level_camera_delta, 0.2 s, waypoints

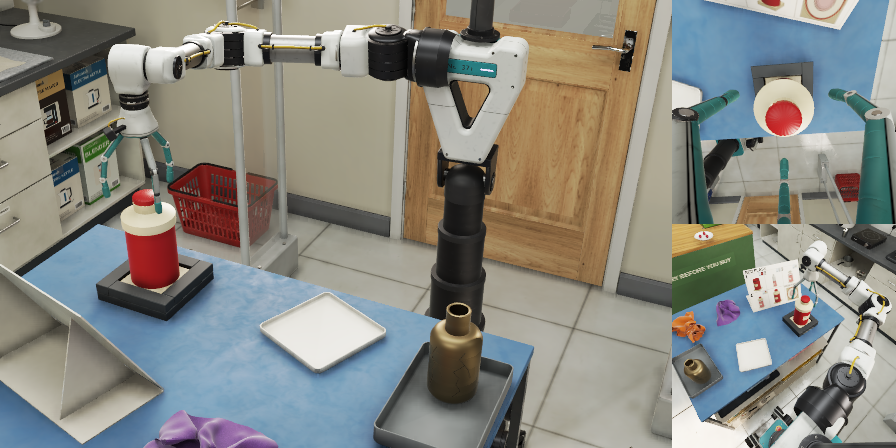R -410 887 1662, 0 100 0, -50 0 87, 150, tips 0 -81 199, 72 40 200, -70 41 200. Base. Camera 1140, 0 50 87, 100 0 0

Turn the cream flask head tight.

R517445508500500500501t500500500i500501500m499500500 B500500500
